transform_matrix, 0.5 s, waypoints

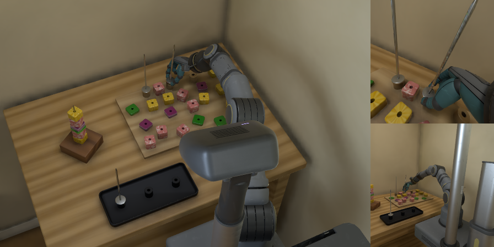R 677 -48 52, 0 50 -87, 100 0 0, 15, tips 13 19 104, 13 56 105, 5 37 56. Base. Camera -440 434 1368, 56 -27 -79, -41 -91 2
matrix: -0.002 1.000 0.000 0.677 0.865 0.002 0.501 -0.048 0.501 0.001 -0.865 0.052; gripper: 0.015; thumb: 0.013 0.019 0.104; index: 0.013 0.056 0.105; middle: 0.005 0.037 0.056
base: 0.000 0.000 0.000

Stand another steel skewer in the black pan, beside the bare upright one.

matrix: -0.003 1.000 -0.001 0.678 0.866 0.003 0.501 -0.048 0.501 0.001 -0.866 0.055; gripper: 0.000; thumb: 0.014 0.030 0.102; index: 0.015 0.045 0.102; middle: 0.005 0.038 0.053
